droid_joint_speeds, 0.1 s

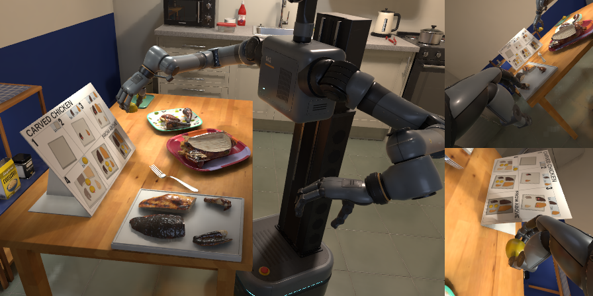R joints 16 71 -18 120 49 -63 6, 580 -336 899, 17 -31 -94, 86 51 -1, 41, tips 17 18 124, 26 75 125, 6 75 125, -15 70 121. L joints -49 54 57 114 124 -78 -62, 307 502 921, 21 -22 -95, -67 67 -30, 68, tips 17 -4 124, 27 -89 125, 6 -89 124, -16 -89 121. Torso joints 579. Base. Camera 777 954 1411, -38 -79 -48, -91 40 5

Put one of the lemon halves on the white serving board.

[0.50, -0.38, -0.51, 0.10, -0.28, -0.31, 0.16, 0.73, 0.000, 0.000, 0.000, 0.000, 0.000, 0.000, 0.000, 0.000, 0.000, 0.000, 0.000, 0.000, 0.00, 0.00, 0.00, 0.00, 0.00, 0.00, 0.00, 0.29, 0.000, 0.000, 0.000, 0.000, 0.000, 0.000, 0.000, 0.000, 0.000, 0.000, 0.000, 0.000, 0.000, 0.000, 0.000, 0.00]
